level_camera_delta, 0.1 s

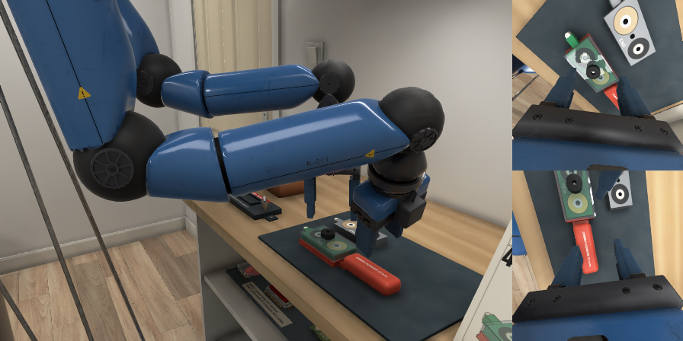R 183 281 546, 6 89 46, 85 -28 45, 50. L 129 281 646, 3 100 -6, 96 -4 -29, 64. Base. Camera 364, -1 30 95, 100 2 0

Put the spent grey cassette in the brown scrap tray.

R501490507489506468500 L506501504493465500500 B500500500
